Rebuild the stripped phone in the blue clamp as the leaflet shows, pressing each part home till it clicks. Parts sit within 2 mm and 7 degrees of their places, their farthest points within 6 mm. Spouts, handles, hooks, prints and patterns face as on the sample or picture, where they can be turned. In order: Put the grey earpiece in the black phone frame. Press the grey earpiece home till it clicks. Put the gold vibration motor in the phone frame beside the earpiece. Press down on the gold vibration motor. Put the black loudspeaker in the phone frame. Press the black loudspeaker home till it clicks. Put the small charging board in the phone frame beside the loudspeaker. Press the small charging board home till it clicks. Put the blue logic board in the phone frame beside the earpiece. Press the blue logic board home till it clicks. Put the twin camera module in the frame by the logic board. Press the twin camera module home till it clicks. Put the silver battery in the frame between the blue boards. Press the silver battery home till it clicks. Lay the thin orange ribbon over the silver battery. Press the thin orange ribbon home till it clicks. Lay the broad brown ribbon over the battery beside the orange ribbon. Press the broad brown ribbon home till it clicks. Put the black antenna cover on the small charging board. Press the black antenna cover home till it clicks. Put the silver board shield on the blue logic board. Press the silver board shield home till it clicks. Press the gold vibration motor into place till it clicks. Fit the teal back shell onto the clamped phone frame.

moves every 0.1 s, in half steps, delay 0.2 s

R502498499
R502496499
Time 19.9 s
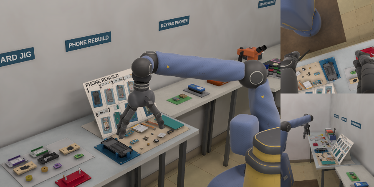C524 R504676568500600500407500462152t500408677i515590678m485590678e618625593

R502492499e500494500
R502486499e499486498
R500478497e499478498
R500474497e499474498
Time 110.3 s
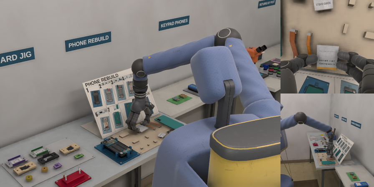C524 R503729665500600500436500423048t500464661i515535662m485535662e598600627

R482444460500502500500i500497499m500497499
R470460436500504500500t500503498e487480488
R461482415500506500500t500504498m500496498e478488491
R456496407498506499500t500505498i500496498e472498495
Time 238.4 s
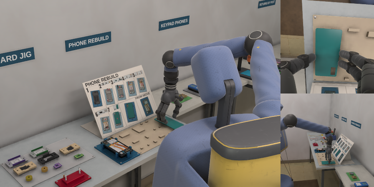C524 R543724683500600500427500431062t500457670i515541671m485542671e632603628

R498504499
R498508499
R499512497
R499510497500502500500
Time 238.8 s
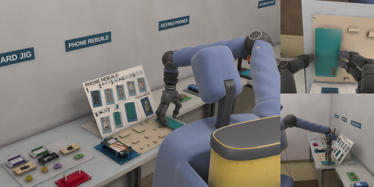C524 R542725683500600500427500431062t500457670i515541671m485542671e632603629

R501506498
R501500498
hold
Rt500499500
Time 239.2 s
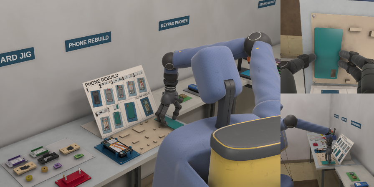C524 R543727683500600500427500432062t500457669i515541670m485542671e631604629

Rt500502497
Rt500509491
Rt500509495i500498500m500498500
Rt500503501i500496499m500496499
Rt500500504i500495499m500495499
Rt500501503i500495499m500494499
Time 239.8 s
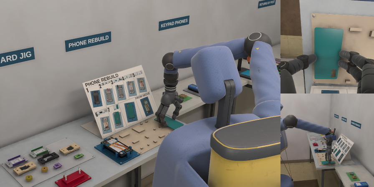C524 R543727683500600500427500432057t500463663i515542671m485542671e632604629

R501498498t500501501i500497499m500497499
R501498498t500502500i500497499m500497499
R499498497t500502499i500497499m500497499
R499496497t500503499i500497499m500497499
